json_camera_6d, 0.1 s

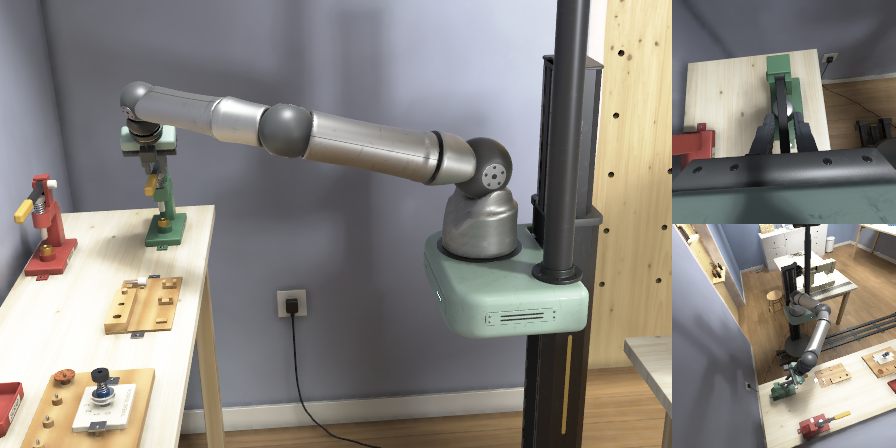R -394 -122 1965, -2 54 84, 100 -4 5, 24. Base. Camera 794, -4 -92 -38
{"arm": {"position": [-0.394, -0.122, 1.965], "rotation": [-0.060, -0.840, 0.539, 0.998, -0.038, 0.052], "gripper": 0.024}, "base": [0.000, 0.000, 0.000]}

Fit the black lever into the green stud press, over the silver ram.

{"arm": {"position": [-0.395, -0.123, 1.963], "rotation": [-0.061, -0.839, 0.541, 0.998, -0.038, 0.052], "gripper": 0.024}, "base": [0.000, 0.000, 0.000]}
